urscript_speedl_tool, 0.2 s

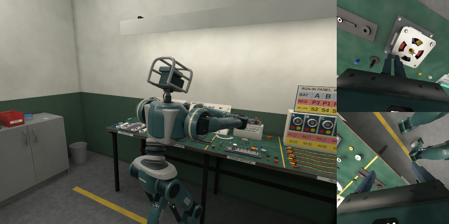R 227 485 1283, 2 100 1, -84 2 -55, 100. L 163 526 1544, 2 100 1, -96 2 29, 9. Base. Camera 611, 0 23 97, 100 -2 0

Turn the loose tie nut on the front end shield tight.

speedl(in_tool([0.000, 0.000, 0.000, 0.00, 0.00, 0.00]), a=5) # right
rq_move(24) # right
speedl(in_tool([0.000, 0.000, 0.000, -0.02, -0.02, 1.62]), a=5) # left
rq_move(255) # left
set_base([0.000, 0.000, 0.00])
